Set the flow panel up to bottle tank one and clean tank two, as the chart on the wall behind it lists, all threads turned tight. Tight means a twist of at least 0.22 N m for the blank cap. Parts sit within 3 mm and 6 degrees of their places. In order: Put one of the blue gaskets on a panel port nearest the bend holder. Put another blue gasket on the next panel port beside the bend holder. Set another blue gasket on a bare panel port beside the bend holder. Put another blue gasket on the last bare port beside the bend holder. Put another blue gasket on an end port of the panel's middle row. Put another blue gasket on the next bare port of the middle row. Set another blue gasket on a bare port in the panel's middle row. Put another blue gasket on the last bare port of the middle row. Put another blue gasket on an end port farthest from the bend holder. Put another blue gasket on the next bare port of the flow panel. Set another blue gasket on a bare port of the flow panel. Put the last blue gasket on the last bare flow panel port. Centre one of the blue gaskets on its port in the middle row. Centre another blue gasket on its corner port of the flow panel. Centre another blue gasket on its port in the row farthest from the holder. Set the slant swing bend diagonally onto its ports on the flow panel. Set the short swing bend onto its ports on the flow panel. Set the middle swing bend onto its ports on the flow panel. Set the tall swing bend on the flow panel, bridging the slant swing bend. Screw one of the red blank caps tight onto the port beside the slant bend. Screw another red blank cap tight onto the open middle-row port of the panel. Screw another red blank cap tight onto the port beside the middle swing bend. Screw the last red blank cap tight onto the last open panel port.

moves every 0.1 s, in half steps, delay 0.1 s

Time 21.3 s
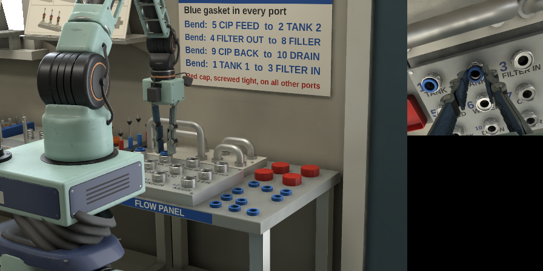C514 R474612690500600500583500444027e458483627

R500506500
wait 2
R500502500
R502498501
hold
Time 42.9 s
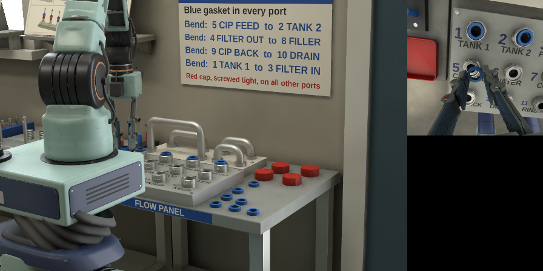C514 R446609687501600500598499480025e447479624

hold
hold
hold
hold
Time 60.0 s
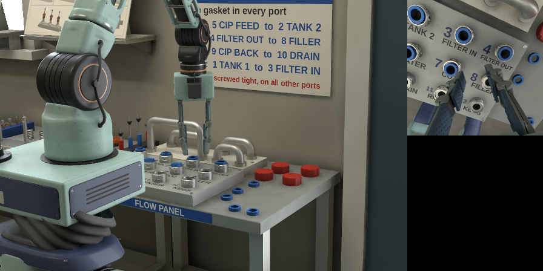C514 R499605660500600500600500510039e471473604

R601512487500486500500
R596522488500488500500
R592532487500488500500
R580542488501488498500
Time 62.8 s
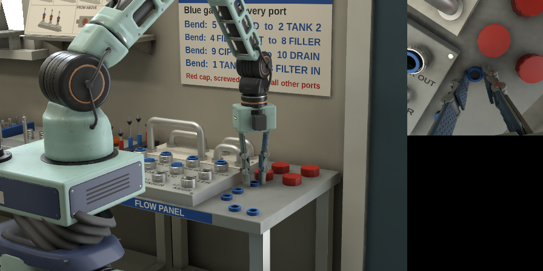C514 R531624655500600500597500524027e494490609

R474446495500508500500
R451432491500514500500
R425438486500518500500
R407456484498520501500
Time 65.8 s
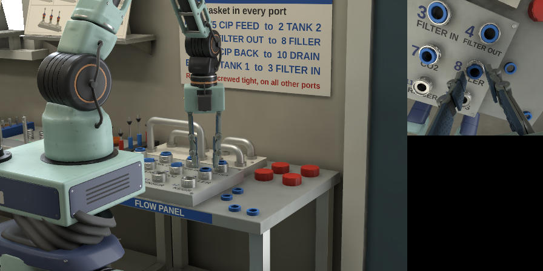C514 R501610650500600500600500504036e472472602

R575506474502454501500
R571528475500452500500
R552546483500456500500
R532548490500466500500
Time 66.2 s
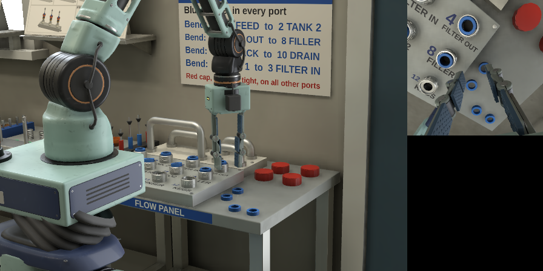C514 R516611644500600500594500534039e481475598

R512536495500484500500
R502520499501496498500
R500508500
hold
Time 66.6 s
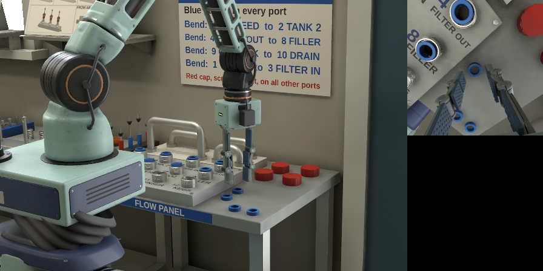C514 R520620643500600500587500549039e488480599

hold
R498510499
R498522499
R500524500
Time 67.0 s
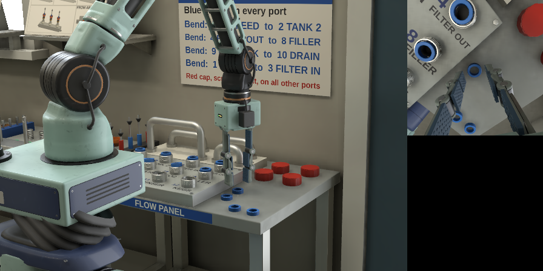C514 R520621643500600500587500549039e489481600

R502518501
R500512500
hold
hold
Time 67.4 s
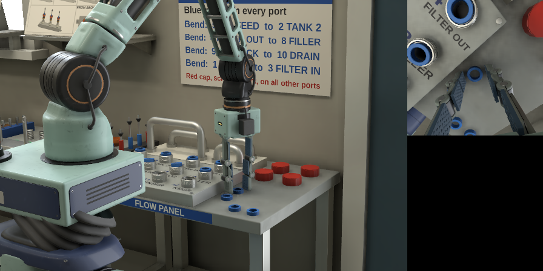C514 R520625643500600500587500548039e490483602

R500500500500500500461
hold
hold
hold
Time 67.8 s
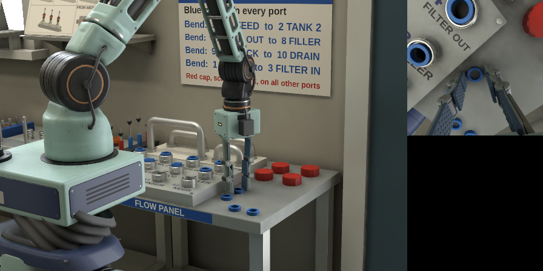C514 R520625643500600500587500548026e490483602

hold
hold
R500498500
R500486500
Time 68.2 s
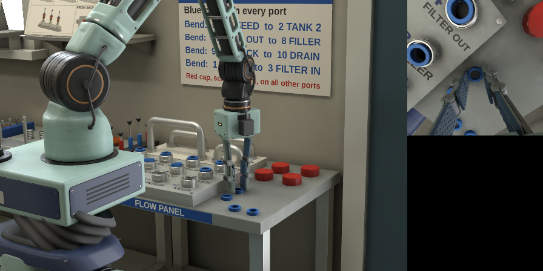C514 R520625643500600500587500548026e490483602

R498472499
R486448505500502500500
R471430509500506500500
R448428517500510500500
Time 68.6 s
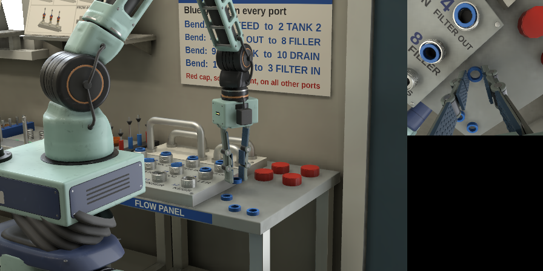C514 R518616644500600500588499547026e487479599

R429440525499514502500
R418454528498516501500
R411464530498516501500
R407474531499516502500
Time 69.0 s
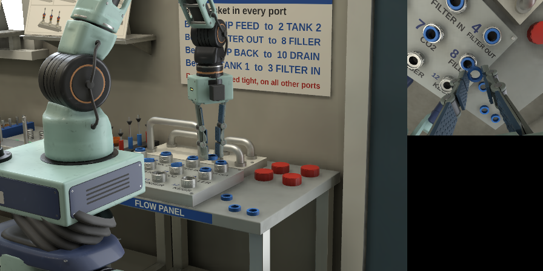C514 R499603650500600500593500536026e470469597

R406482533500516500500
R406490533500516500500
R404492535499516502500
R404498533501516502500
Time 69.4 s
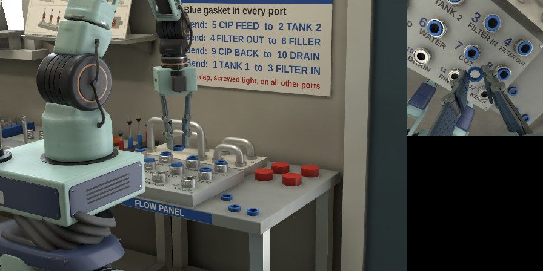C514 R481600657501600500597499526026e462467598

R404502533502516501500
R404506533500516500500
R406510533499516502500
R406516533501516502500
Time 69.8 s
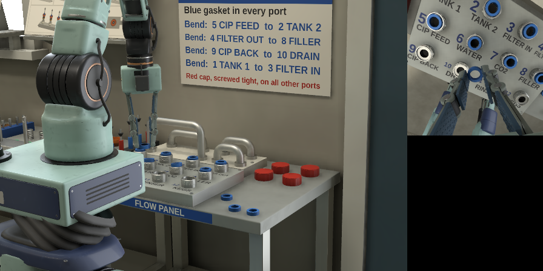C514 R460600664501600500599499514026e455467603

R406522533502516501500
R413528531500512500500
R425534526499508502500
R455532515
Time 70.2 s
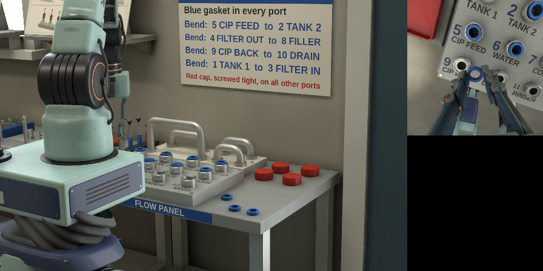C514 R440606671501600499600499503026e448470612

R482526506
R495516503
hold
hold
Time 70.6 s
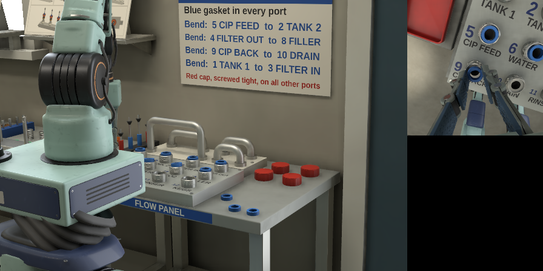C514 R435611673500600500600500502026e446474617

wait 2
R501500498
R499500498
R498502499
R500504500
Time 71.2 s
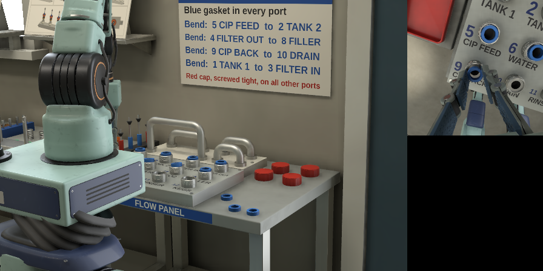C514 R435611672500600500600500502026e446473617

R500508500
R500508500
R500506500
hold
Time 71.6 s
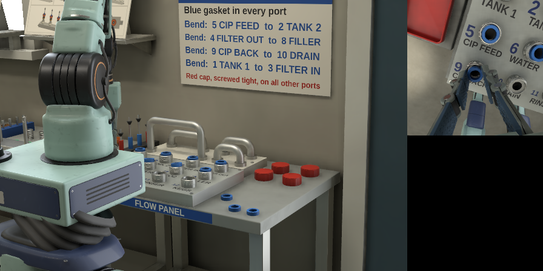C514 R435612672500600500600500502026e446474618

hold
R500502500500502500510
hold
hold
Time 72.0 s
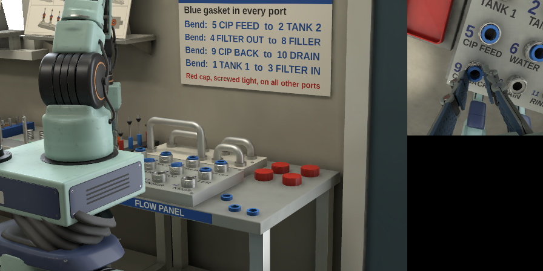C514 R435612672500600500600500502031e446474618

hold
R501492498
R502480499
R519468491500498500500
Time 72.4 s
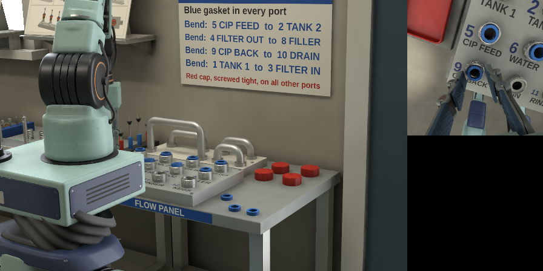C514 R435611672500600500600500502036e446474618

R548460475500494500503
R572464463500490500503
R585476454500486500500
R591488454500482500500
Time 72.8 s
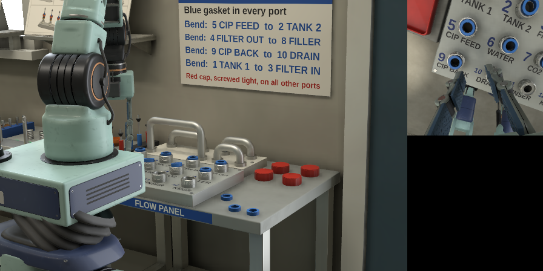C514 R449603665500600500600500509039e451468606

R593496452500482500500
R593500452498482499500
R594504450498482499500
R593508452501482498500
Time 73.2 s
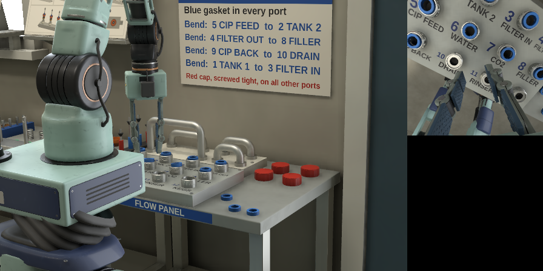C514 R470603654499600500597501523039e458466598

R591512452501482498500
R591514452498480499500
R591518454498482499500
R591522452501482498500
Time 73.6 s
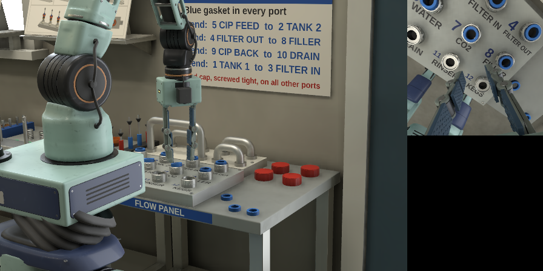C514 R488606644499600500594501535039e464466595

R589526453501482498500
R582534457499484498500
R574542462499486498500
R555542473500492500500
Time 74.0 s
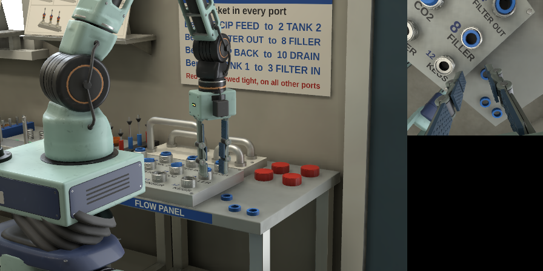C514 R509614633500600500588500548039e479472593

R529538485
R509526496501500498500
hold
hold
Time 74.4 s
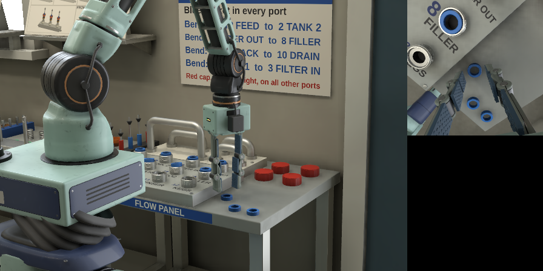C514 R513620631500600500587500549039e484475594

hold
hold
R500512500
R501522498
R500522500
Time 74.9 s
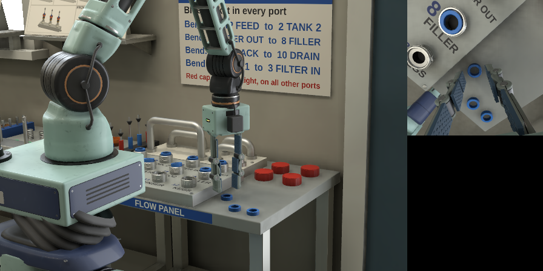C514 R513620631500600500587500549039e484476595

R500518500
R500512500
R500506500
hold
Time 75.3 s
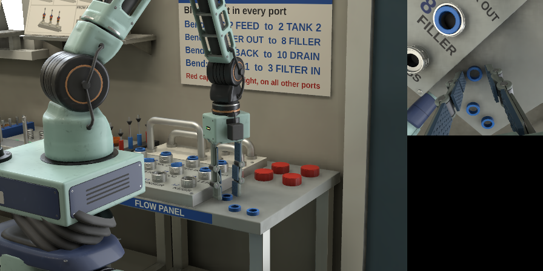C514 R513625631500600500588500548039e487478597

hold
R500500500500500500461
hold
hold
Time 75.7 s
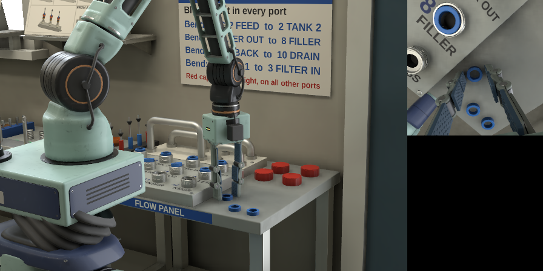C514 R513625631500600500587500548034e487478597

hold
hold
hold
R500498500
R500488500
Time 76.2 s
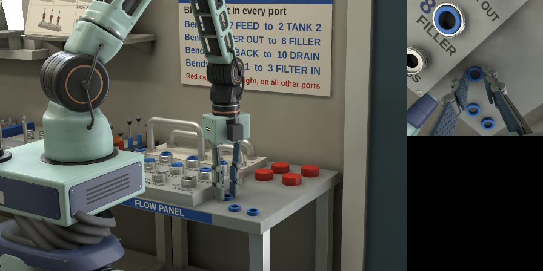C514 R513625631500600500587500548025e487478597

R498474501
R486452507500504500500
R470434513500508500500
R450432524500514500500
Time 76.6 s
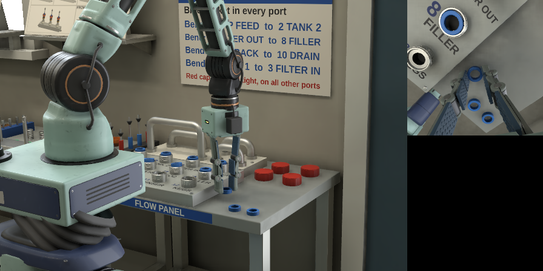C514 R511617632500600500589500546025e479472593

R434444532498518501500
R424458538498520501500
R417468540500522500500
R413478541500522500500
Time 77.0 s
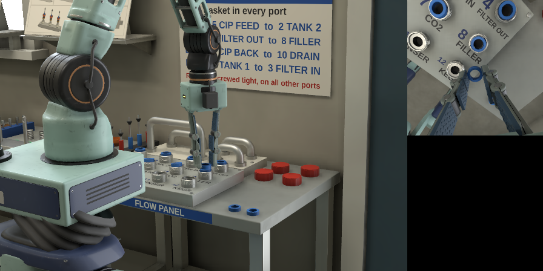C514 R498606638500600500593500536025e469467592

R412486543499520502500
R412492543501520502500
R412498543501522502500
R412506543500522500500
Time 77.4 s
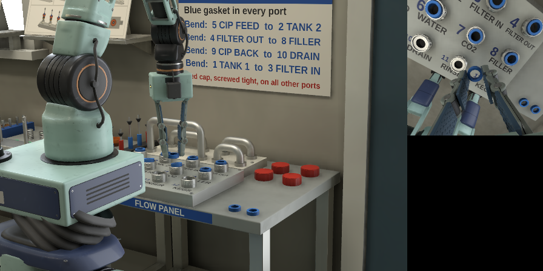C514 R476602649501600500598500518025e458465596

R414514543500520500500
R419524539501516502500
R432530532501514502500
R459532520
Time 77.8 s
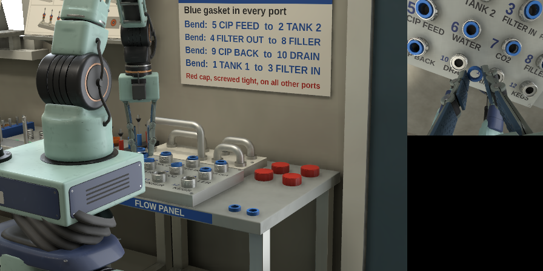C514 R457606658500600499600500504025e453468605

R483526510
R496514501
R500504500
hold
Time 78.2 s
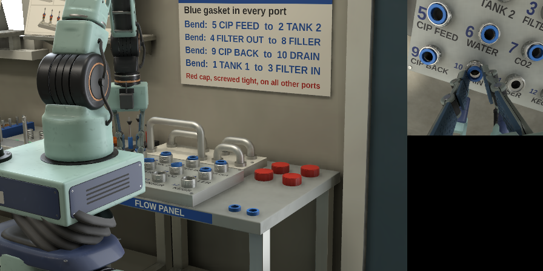C514 R454611660500600500600500502025e453469609

hold
R501500498
R499502498
hold
R500504500
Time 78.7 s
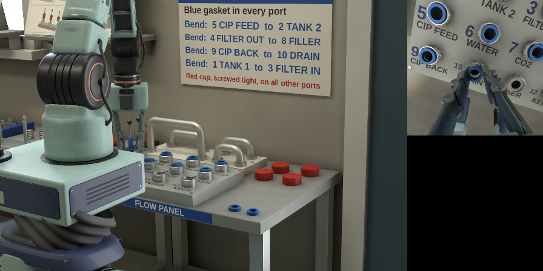C514 R453611660500600500600500502025e453469609

R500508500
R500510500
hold
hold
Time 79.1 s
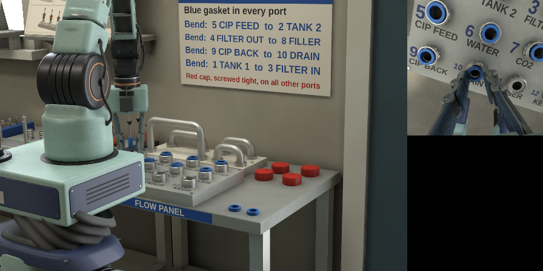C514 R453612660500600500600500502025e453470610

hold
R500500500500500500510
hold
hold
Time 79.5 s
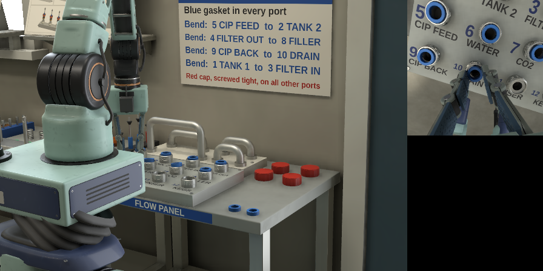C514 R453612660500600500600500502031e453470610

hold
R501494498
R503482497
R521472485
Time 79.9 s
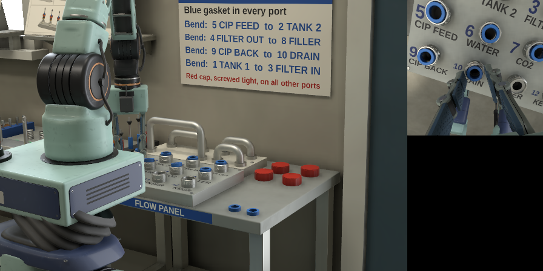C514 R454611660500600500600500502035e453469608

R546470467500500500503
R567476449500498500500
R580486440500496500500
R583496437500496500500
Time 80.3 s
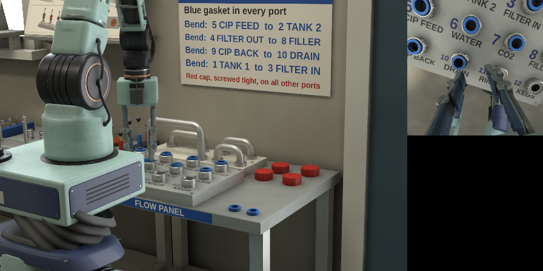C514 R465606651500600500600500503038e456465598

R585502438498496499500
R585506436498496499500
R585508438500496500500
R583512437501496498500
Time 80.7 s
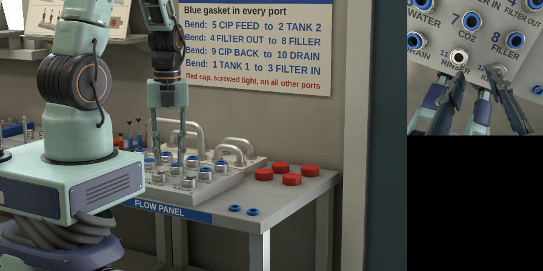C514 R481606639499600500600501506038e460464592

R583516437499496498500
R583518437498496499500
R582522439498496499500
R579528442501496498500
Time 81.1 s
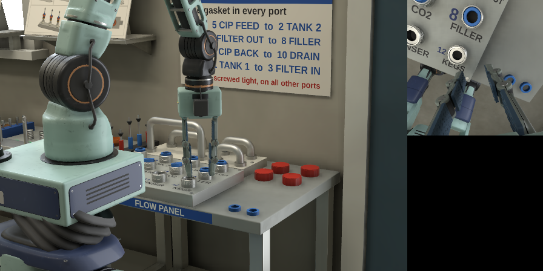C514 R500609625499600500600501509038e469466588

R572534447501496498500
R554536459
R530534479
R510524492
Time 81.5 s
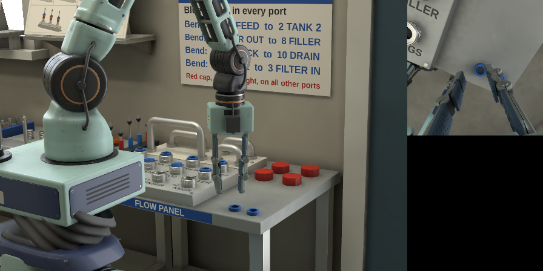C514 R515617613499600501599501512038e481471585

hold
hold
hold
hold
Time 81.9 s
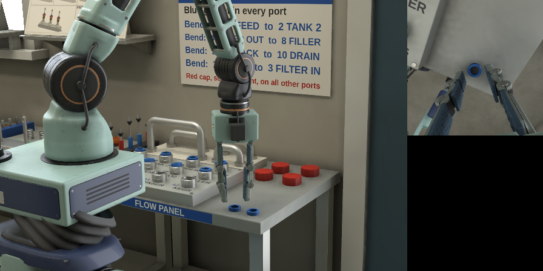C514 R517620612500600500599500512038e483472587

R500512500
R500522500
R500522500
R500518500
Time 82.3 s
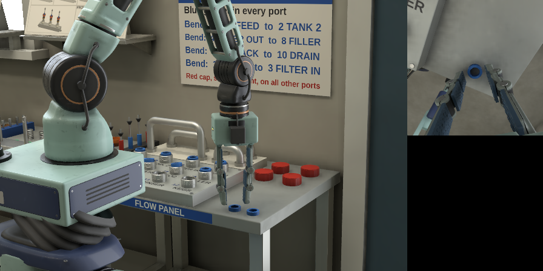C514 R517623612500600500599500512038e486474588

R500512500
R500506500
hold
hold
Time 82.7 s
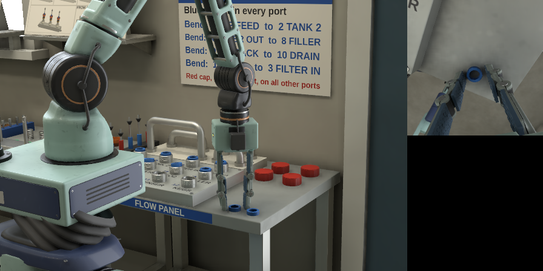C514 R517625612500600500599500512038e487475589

R500500500500500500461
hold
hold
hold
hold
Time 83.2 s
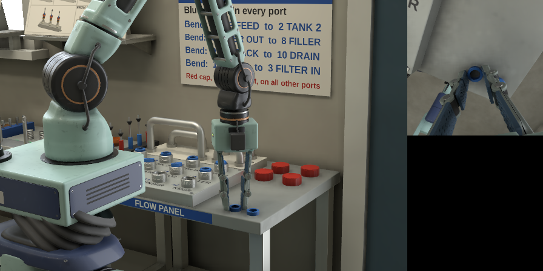C514 R517625612500600500599500512027e487475589

hold
R499498502
R498486501
R492470506
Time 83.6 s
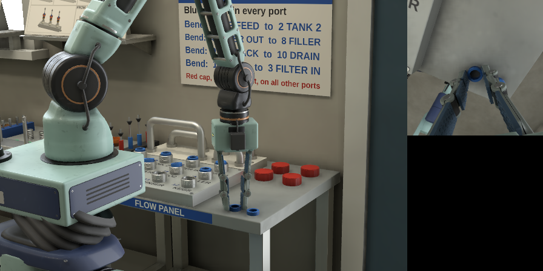C514 R517624612500600500599500512026e487475589

R469456523500502500500
R448448542500504500500
R430450554498504499500
R422458562499504502500
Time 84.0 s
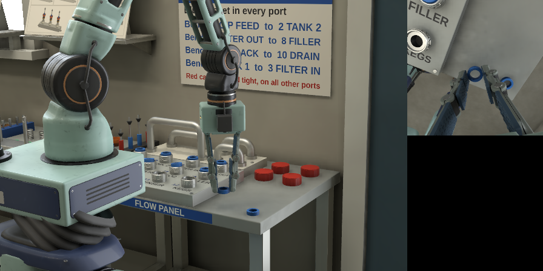C514 R508614618501600500600499510026e477469588

R419466565499506502500
R416472567500506500500
R416480567500506500500
R417488565501504502500
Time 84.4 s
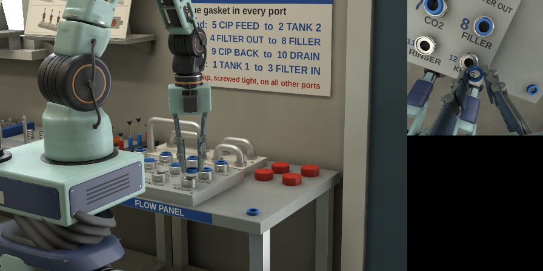C514 R488607635501600499600499505026e461465592

R421500564501504502500
R426510559501504502500
R452522539
R479526517
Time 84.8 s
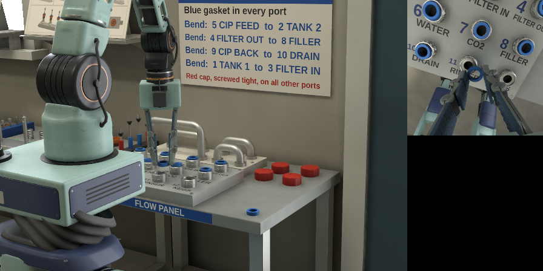C514 R473608647500600499600500502026e458466599

R495518505
hold
hold
hold
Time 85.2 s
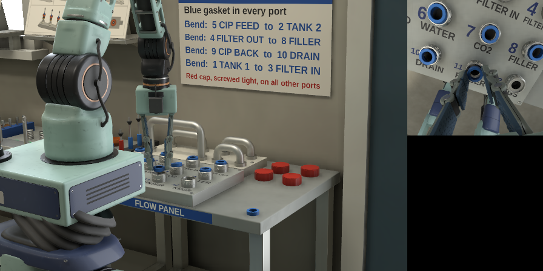C514 R472611648500600500600500502026e459467601

hold
R499500498
R499502498
R500504500
R500508500
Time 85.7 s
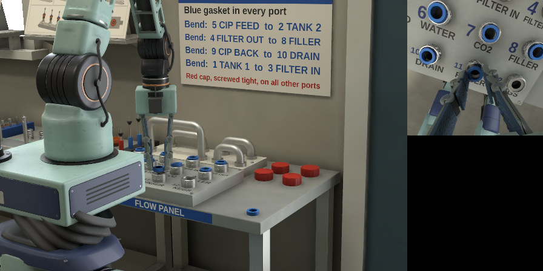C514 R472611647500600500600500502026e459467601

R500510500
hold
hold
hold
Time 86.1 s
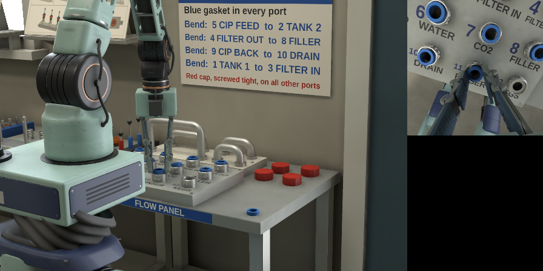C514 R472612647500600500600500502026e460468602

R500500500500502500510
R500500500500502500509
hold
hold
